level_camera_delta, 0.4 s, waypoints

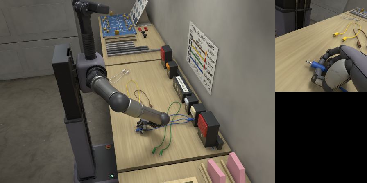R -30 1021 1027, -52 84 -17, -31 0 95, 1, tips 15 29 90, 17 48 91, 5 37 56, -8 34 50. Base. Camera 1845, -2 59 81, 100 4 0

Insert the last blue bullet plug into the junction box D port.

R510460520500471499499t502513492i501487492m500501497r500500499 B500500500
